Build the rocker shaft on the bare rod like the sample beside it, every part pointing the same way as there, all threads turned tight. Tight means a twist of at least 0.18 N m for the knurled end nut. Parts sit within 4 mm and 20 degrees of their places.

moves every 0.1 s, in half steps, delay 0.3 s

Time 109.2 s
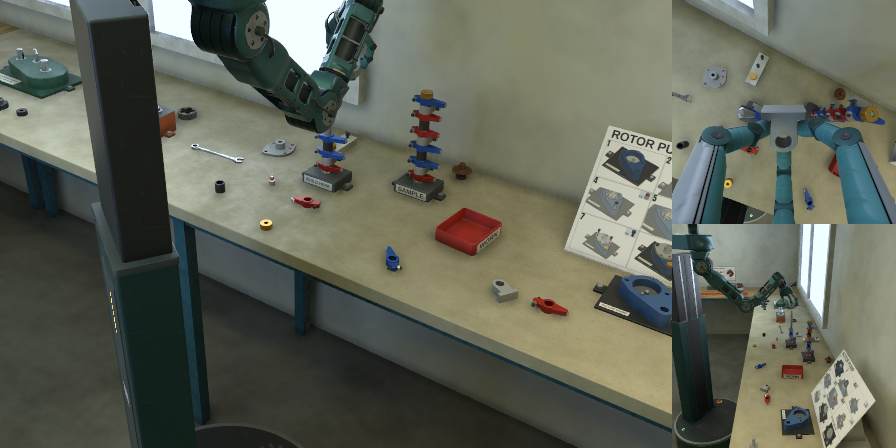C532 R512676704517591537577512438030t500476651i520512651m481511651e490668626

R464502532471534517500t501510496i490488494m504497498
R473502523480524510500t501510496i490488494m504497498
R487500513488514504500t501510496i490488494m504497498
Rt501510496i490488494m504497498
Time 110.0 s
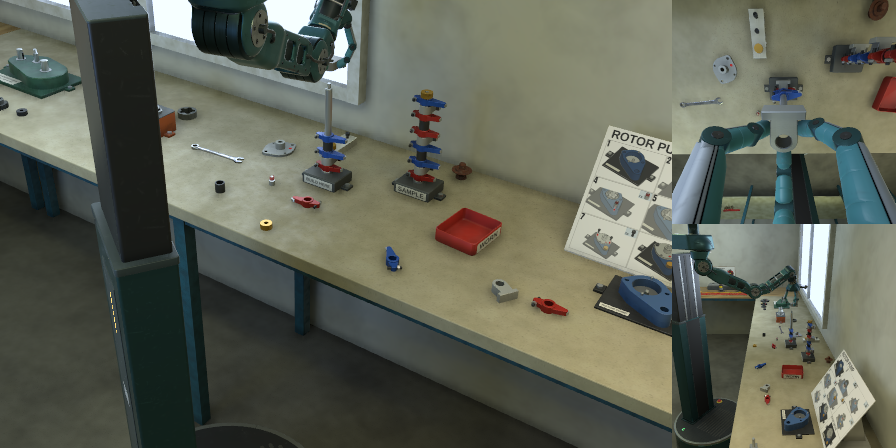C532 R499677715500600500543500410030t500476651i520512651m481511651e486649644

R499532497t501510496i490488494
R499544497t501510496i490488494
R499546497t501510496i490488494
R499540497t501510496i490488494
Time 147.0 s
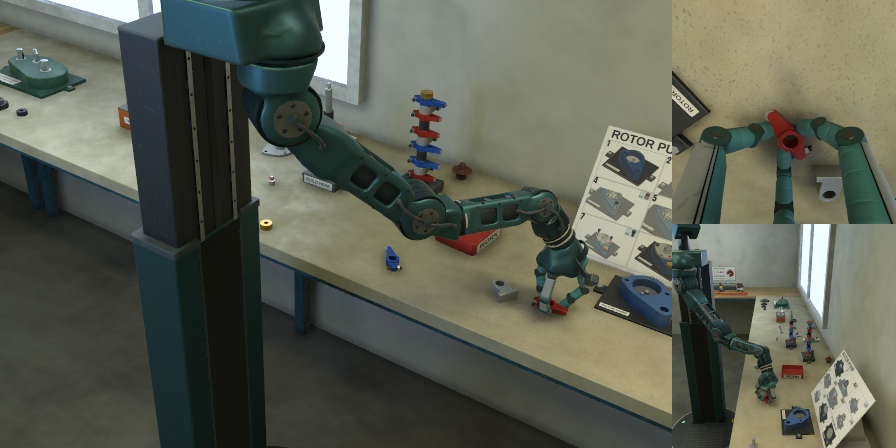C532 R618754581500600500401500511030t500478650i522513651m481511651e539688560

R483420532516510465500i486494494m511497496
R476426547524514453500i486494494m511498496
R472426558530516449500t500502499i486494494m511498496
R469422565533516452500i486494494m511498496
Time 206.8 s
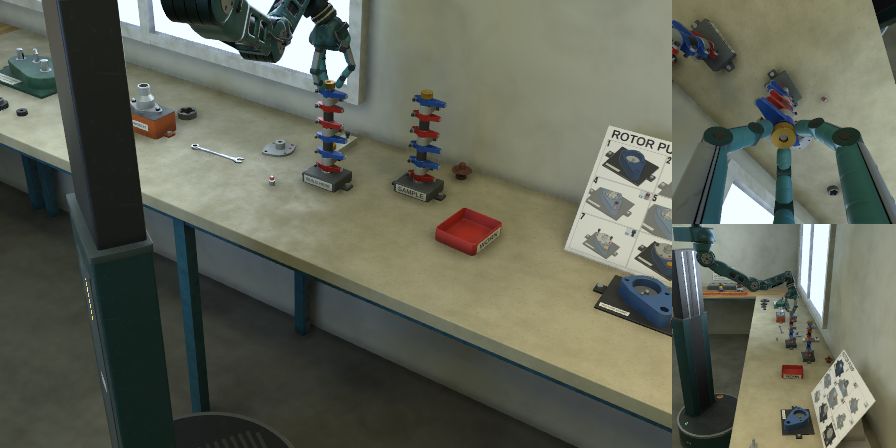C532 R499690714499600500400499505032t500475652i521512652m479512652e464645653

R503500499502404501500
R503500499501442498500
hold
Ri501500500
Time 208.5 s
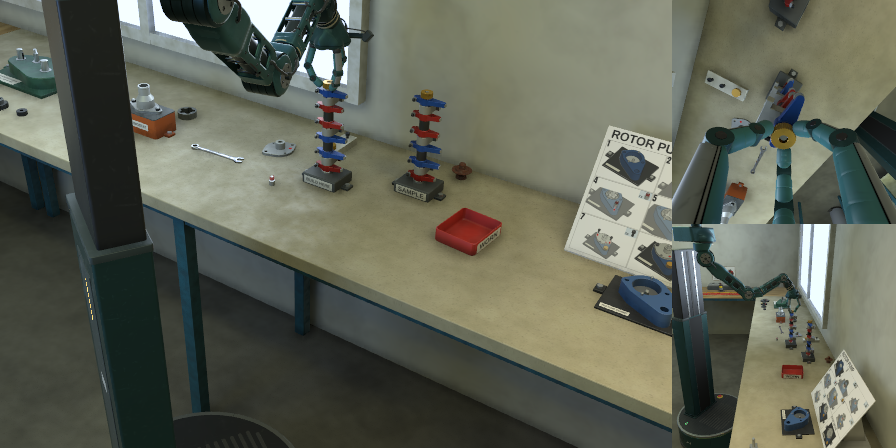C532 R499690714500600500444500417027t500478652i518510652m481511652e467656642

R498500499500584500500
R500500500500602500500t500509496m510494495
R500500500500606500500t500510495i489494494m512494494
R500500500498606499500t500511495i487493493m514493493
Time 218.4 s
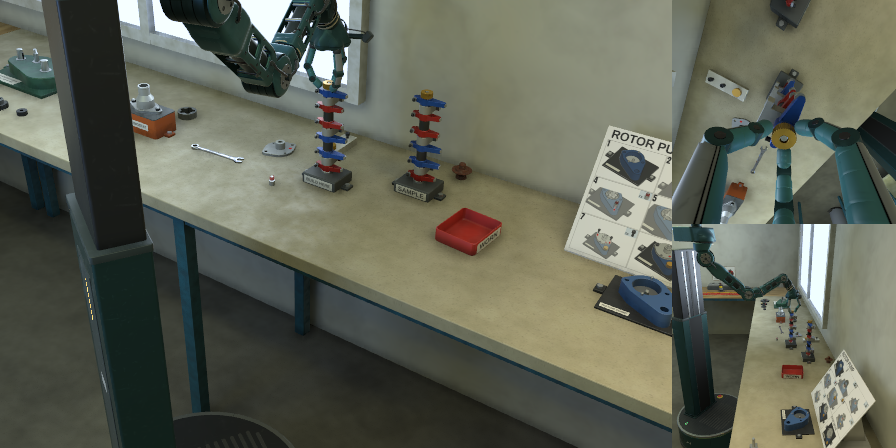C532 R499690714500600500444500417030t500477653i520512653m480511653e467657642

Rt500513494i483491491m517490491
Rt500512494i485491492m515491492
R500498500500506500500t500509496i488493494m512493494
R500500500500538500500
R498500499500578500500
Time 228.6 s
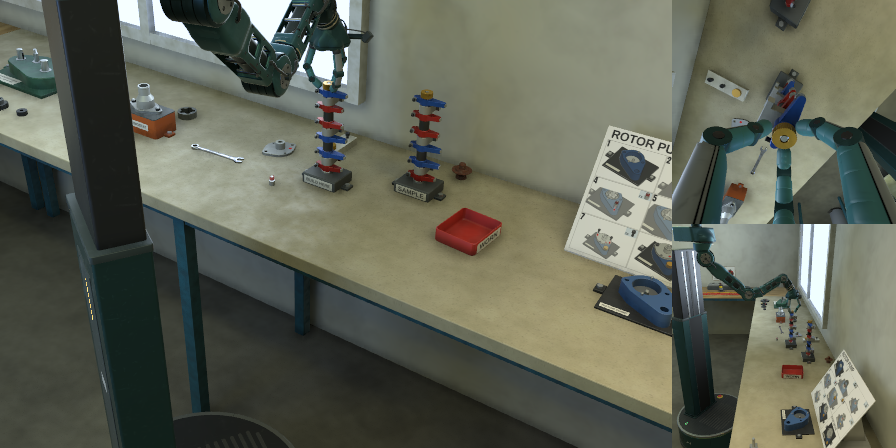C532 R499690714500600500444500417033t500475652i522512652m479512652e467657642

Rt500503499i497498499m504498499
Rt500508496i491495495m510494495
Rt500513494i485491491m515491491
Rt500513494i485491491m516491491
R500500500500522500500i485491492
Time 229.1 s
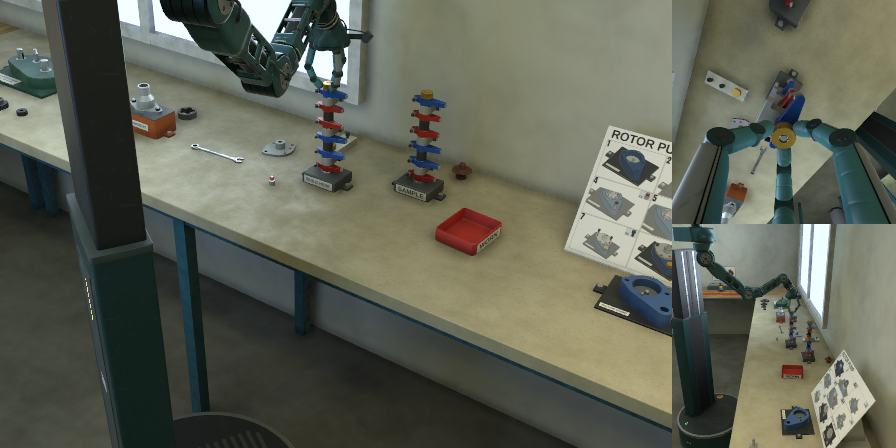C532 R499690714500600500444500417026t500478652i518511653m482510653e467657642

R500500500500564500500t500512495
R500500500500594500500
R500500500500604500500
R500500500500606500500
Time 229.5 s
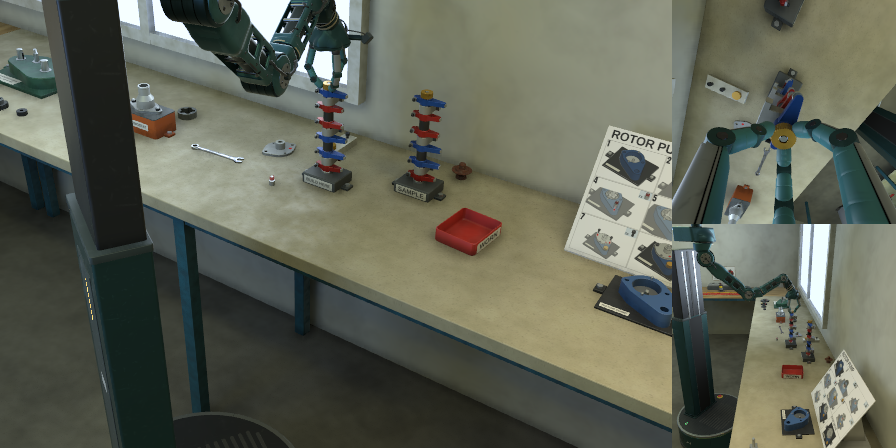C532 R499691714500600500435500424024t500479652i517510652m483510652e466656642

R500498500500606500500
R501498498500600500500t500506498i493495497m508495497
R500498500500590500500t500499500i499500500m501500500
R500498500500576500500i501500500m499500500
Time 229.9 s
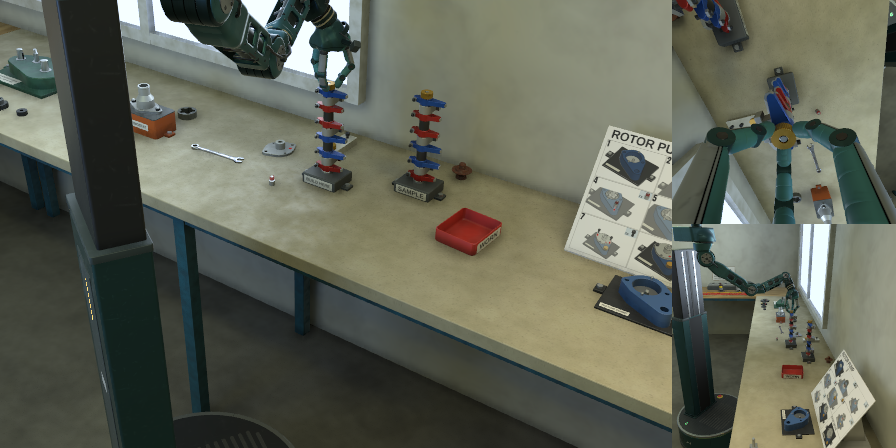C532 R499691714500600500401500490024t500479652i517510652m483510652e464650649

R501500498500524500500t500499500i501501500m499501500
R501500498500462500500t500498499i502501499m498501499
R498502499500422500500i502501499m498501499
R498500499500404500500t500495500i504502500m494503499
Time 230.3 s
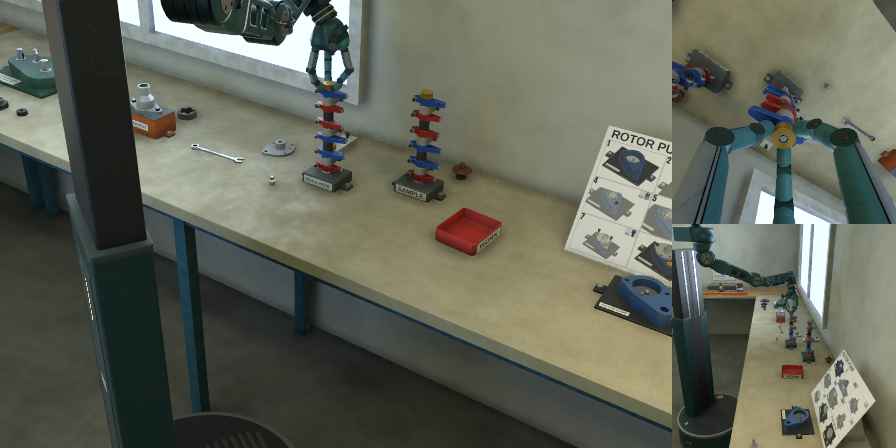C532 R499690714500600501412500547027t500477652i519511652m481511653e465635658

R501500498500398500500t500500501i501500500m498501500
R503500499501396498500i500500501
R503500499501394498500
R501500498500394500500
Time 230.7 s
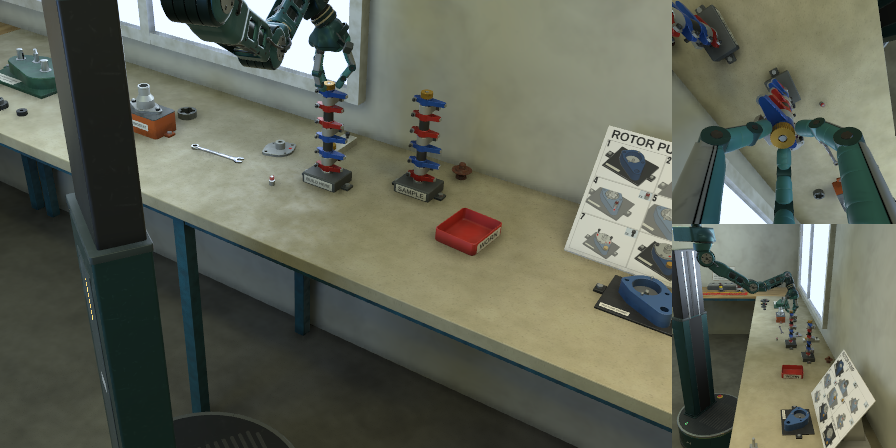C532 R498690714499600500400499492034t500474652i522512652m478513652e464646652

R501500498500410500500t500499500
R503500499500450500500
hold
hold
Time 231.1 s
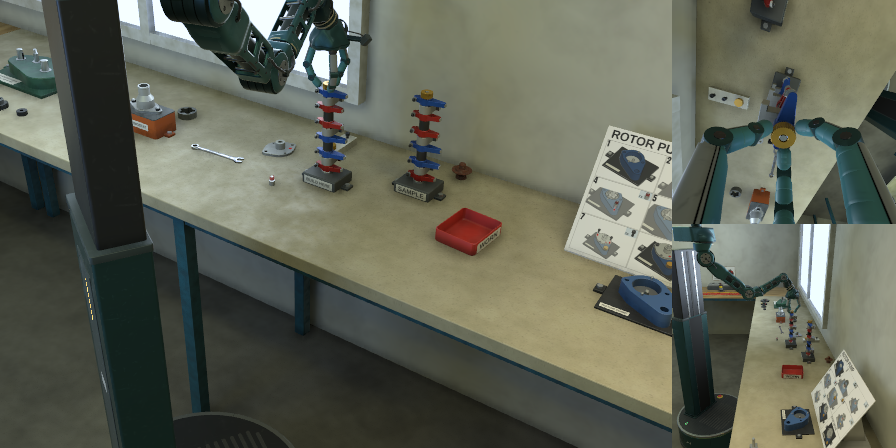C532 R499690714500600500433500426033t500476652i521512652m478513652e465655644

Rt500501500i498499500
Rt500505500i496497500m503498500
hold
R500500500t500505500i495497500m503498500
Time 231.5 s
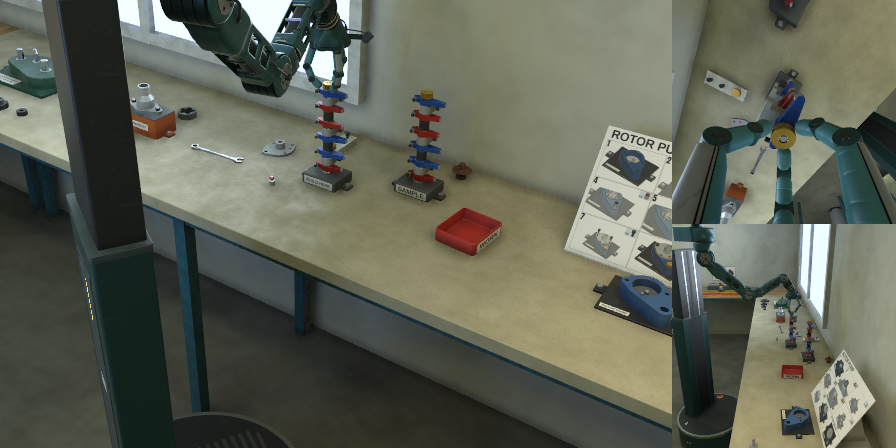C532 R499690714500600500444500417033t500475652i521512652m478513652e467656642

Rt500499500i500500499m503498501
Rt500504499i495497498m503498499
Rt500515493i481489489m516491491
Rt500525487i470482480m528484481
R500500500502502501500t500529483i466480474m532482476
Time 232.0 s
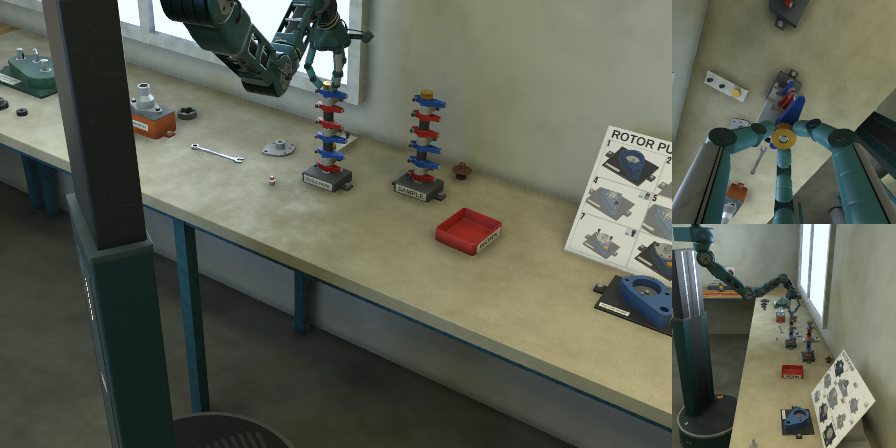C532 R499690714500600500444500417028t500478653i519511653m481511653e467656642

R498500499500534500500t500526485i467481476m530483478
R498500499500576500500t500520489i474485483m523487485
R498498499500600500500t500521489m524486485
R498498499500606500500t500523488i471483480m527485482
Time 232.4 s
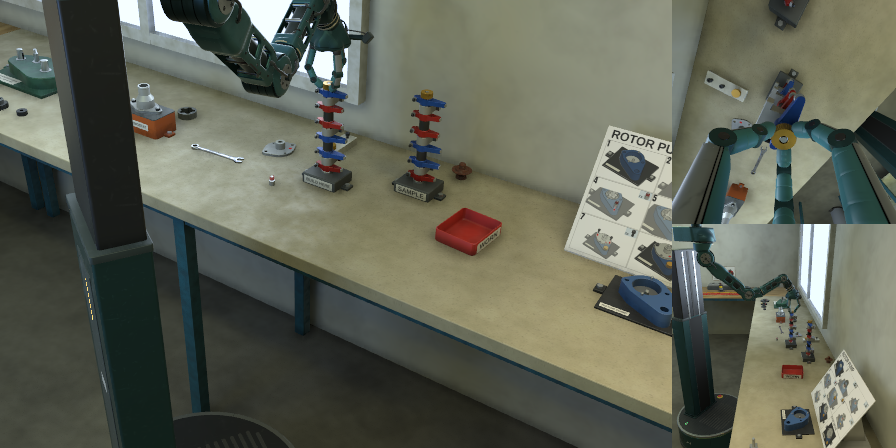C532 R499691714500600500441500419023t500480652i517510652m483510651e467657642

R500500500500606500500t500526485i468481476m530483478
R500498500500604500500t500527484i467481475m531482477
R500498500498598499500
R500498500498588499500
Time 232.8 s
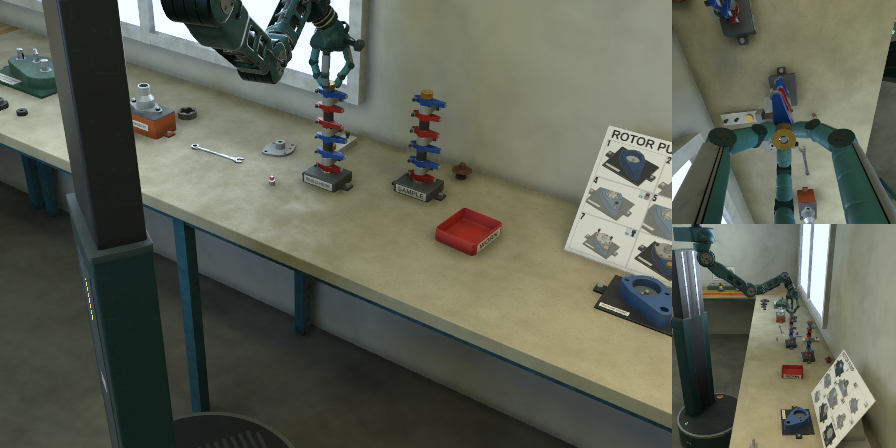C532 R499691714499600500403500476023t500480652i517510652m483510651e464652647

R502498501500576500500
R501498498500546500500
hold
hold
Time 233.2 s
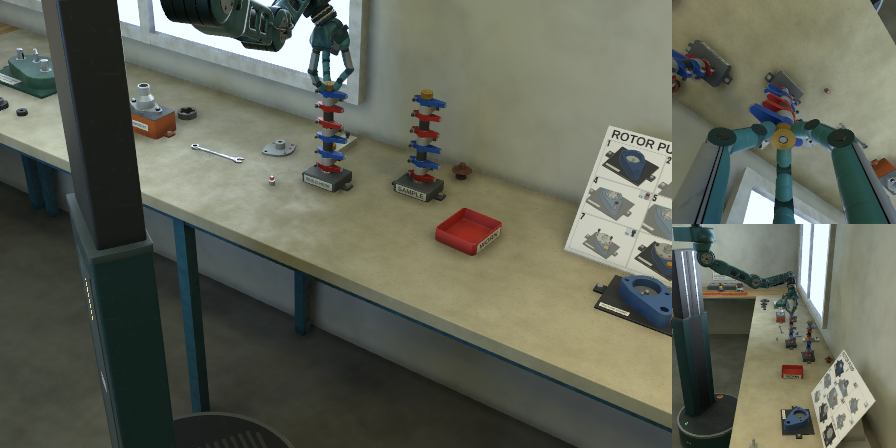C532 R499691714500600500409500541022t500480652i516509652m483510651e465638657

hold
hold
hold
R501496498
R501496496
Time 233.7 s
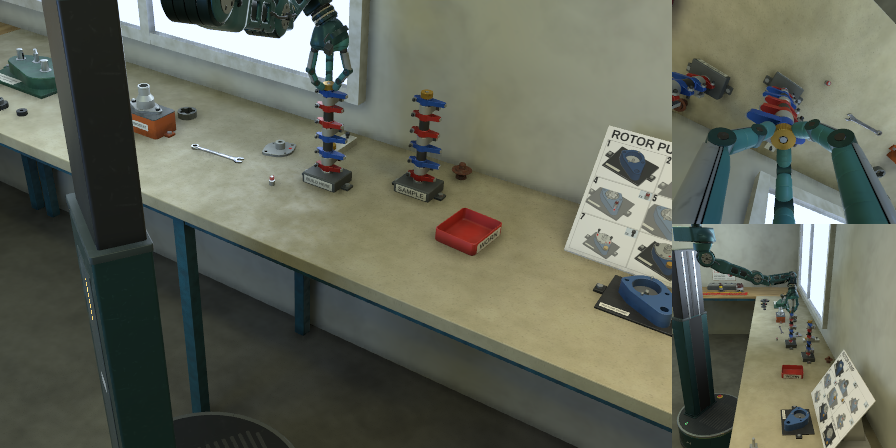C532 R499691714500600500414500551023t500480652i516509652m483510651e466631660

hold
hold
Rt500520490i476485485m523487486
Rt500506498i492495497m507496497
Rt500499500i501500500m499500500
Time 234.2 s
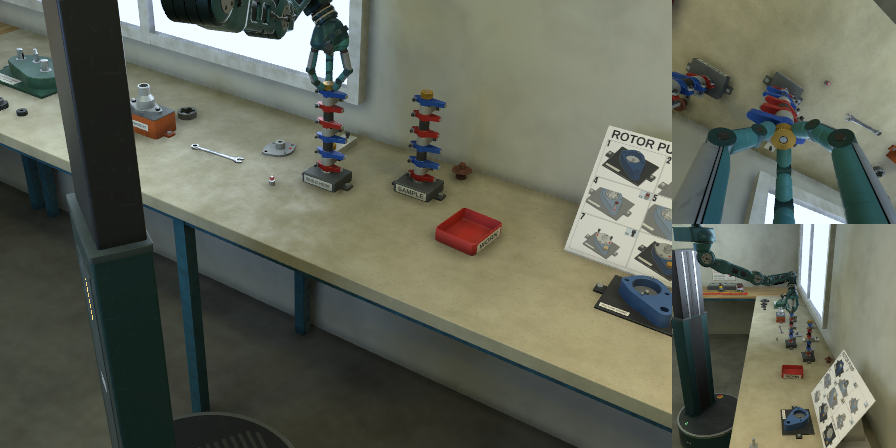C532 R499691714500600500414500551023t500480652i516509652m483510651e466632659

Rt500499500
Rt500498499i501501499m500500499
Rt500498499i501501499m500500499
Rt500494500i506504500m496502500
Rt500490501i511506500m490505500
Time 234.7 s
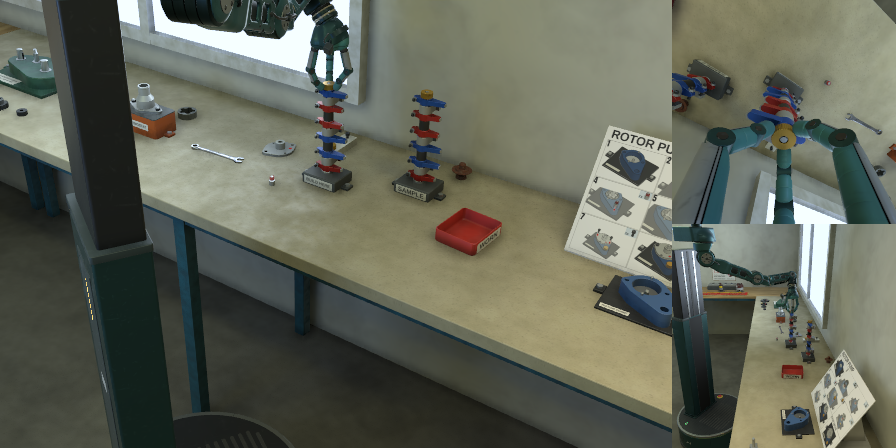C532 R499690714500600500415500552028t500478652i518511653m480511652e466632659

Ri509505500
Rm495503500
Ri502501500
Rt500499500
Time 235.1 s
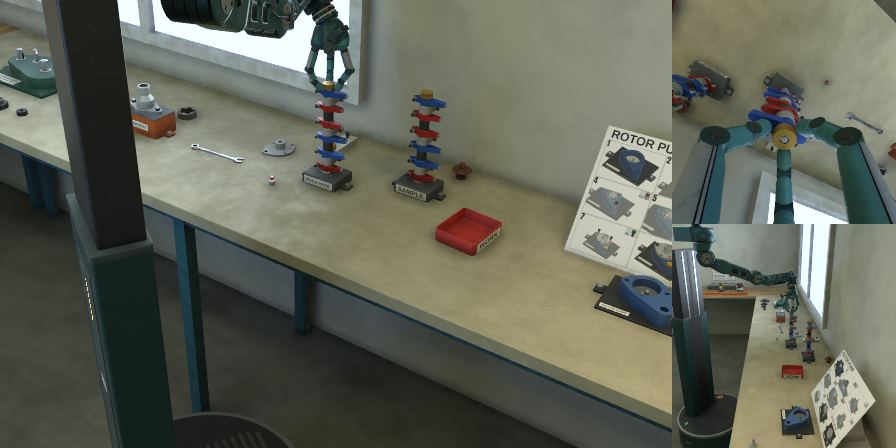C532 R499690714500600500415500553039t500472652i524514652m476514652e466631659

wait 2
R500500500
hold
R500490500500494500500
R500478500500486500500
R497464497503476499500
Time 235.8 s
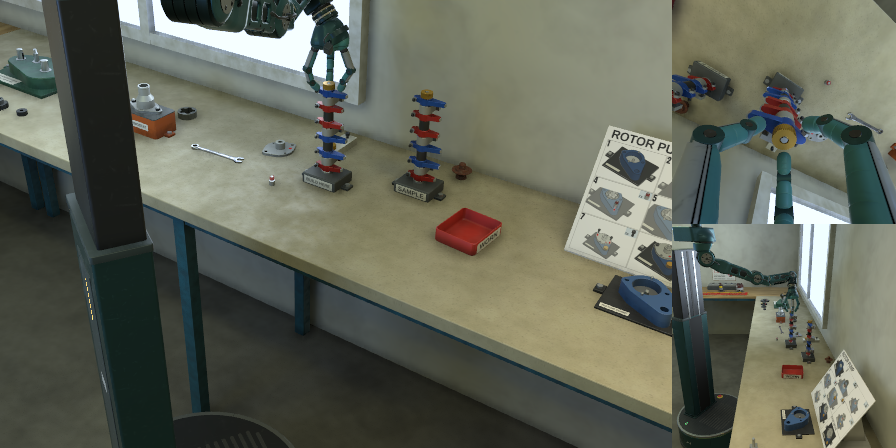C532 R499690714500600500415500553050t500467653i529517652m471517652e466631660

R495454490508470494500
R493460478516472491500
R486476466523484489500
R483490458530494487500
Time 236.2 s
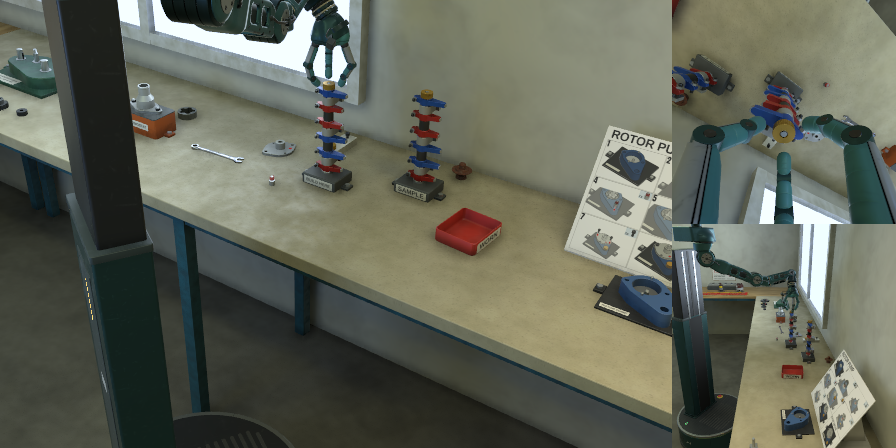C532 R499686714500600501411500545050t500467653i529517652m471517652e465635658

R481496451537500485500
R477498443542500483500
R474496440544500481500
R474496440545500480500
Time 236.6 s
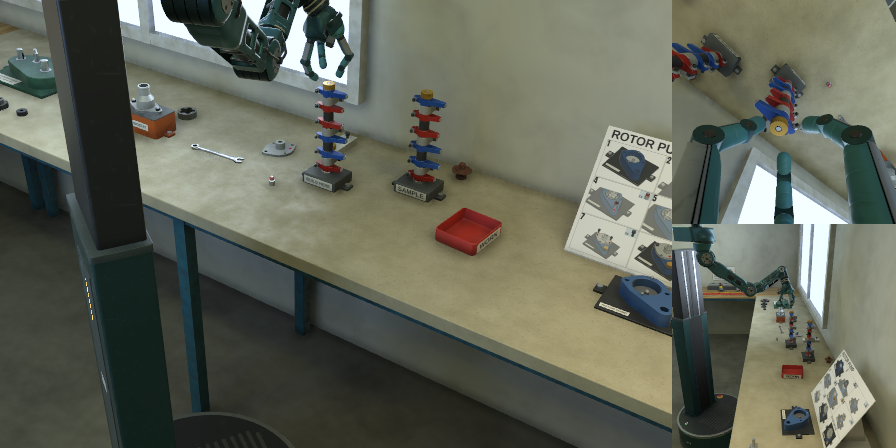C532 R496680708507598517405501532050t500467653i529517652m471517652e461653647

R476496441547500480500
R477496443544500481500
R481494451539500486500
R485496465529500489500
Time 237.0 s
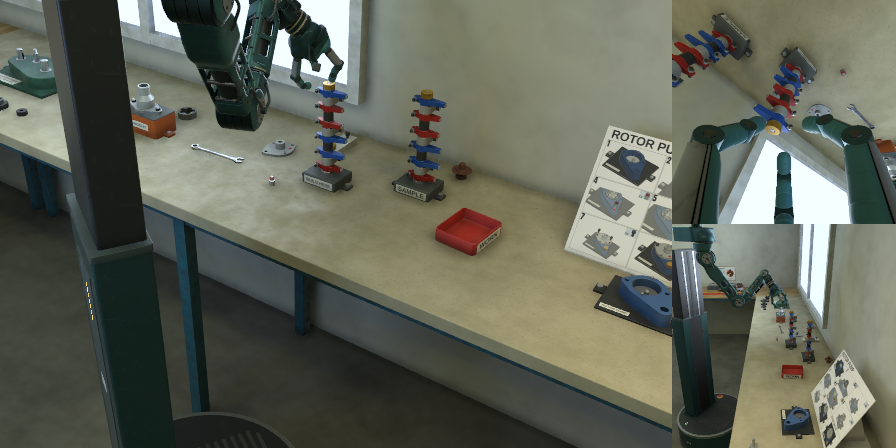C532 R492679697520586547406504533050t500467653i529517652m471517652e453672626

R493498478517500493500
R496500492508500496500
hold
hold
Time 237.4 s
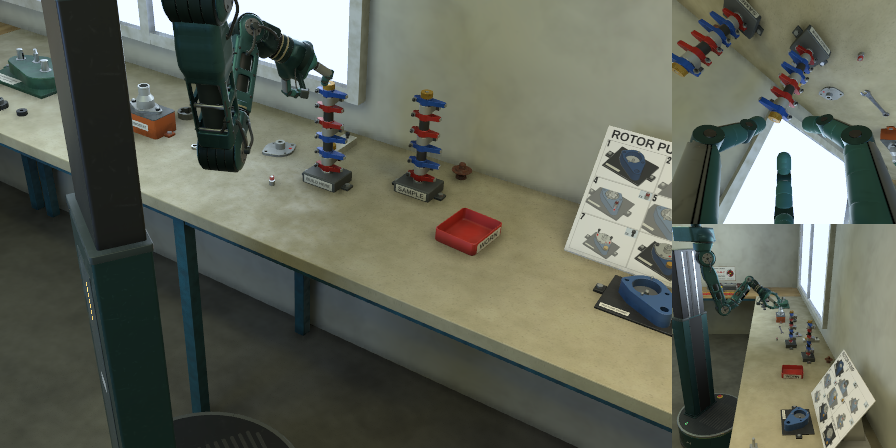C532 R488678687528567569406505534050t500467653i529517652m471517652e447682603

hold
hold
R500502500
R502504501
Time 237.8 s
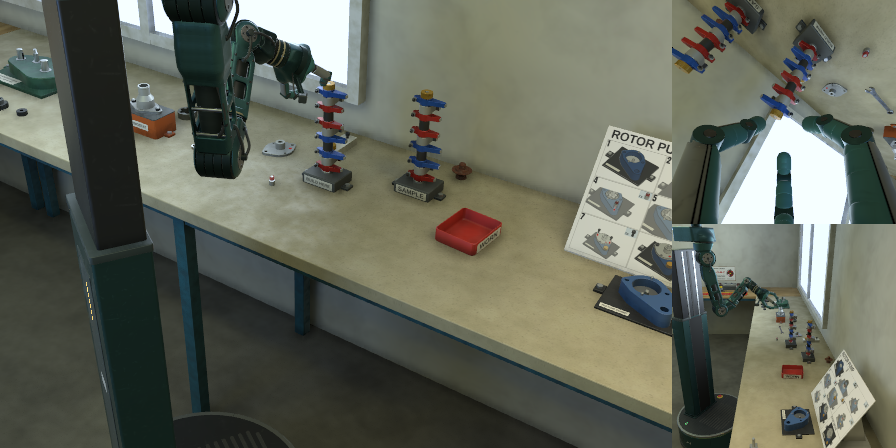C532 R487678686530564571406505534050t500467653i529517652m471517652e446682600

hold
hold
hold
hold
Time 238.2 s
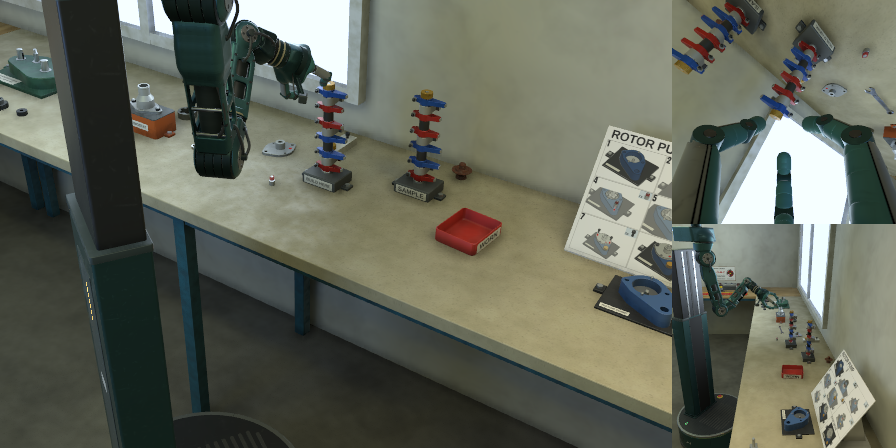C532 R487678686530564571406505534050t500467653i529517652m471517652e446682600

hold
hold
hold
hold
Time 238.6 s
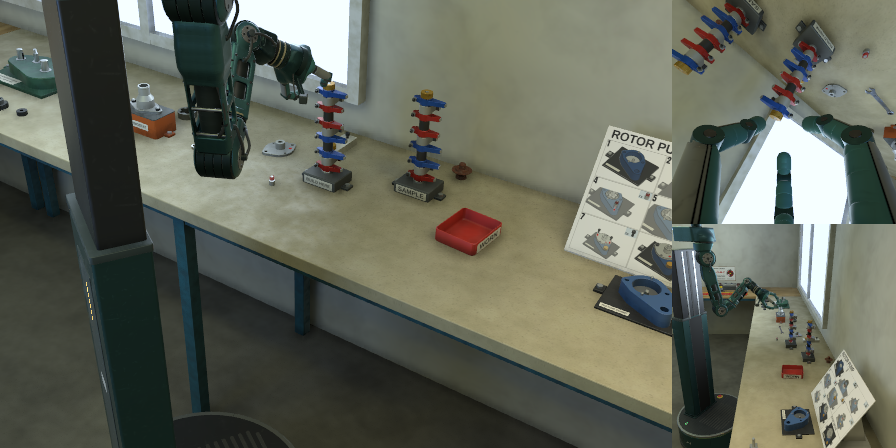C532 R487678686530564571406505534050t500467653i529517652m471517652e446682600

hold
hold
hold
hold
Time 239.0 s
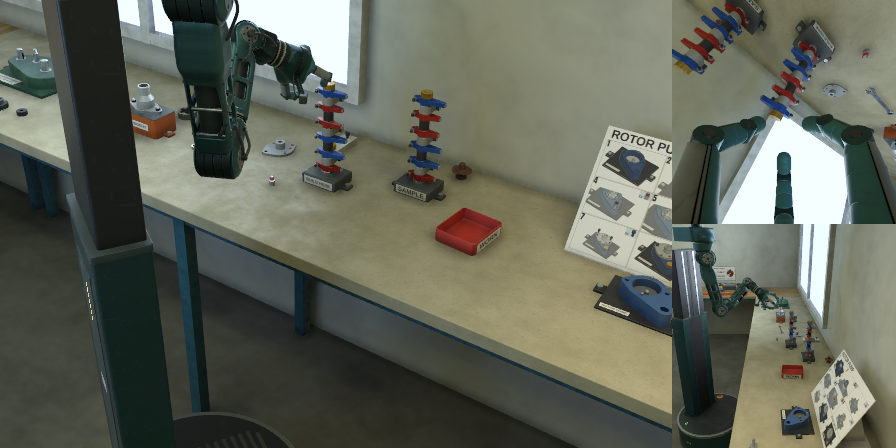C532 R487678686530564571406505534050t500467653i529517652m471517652e446682600

done
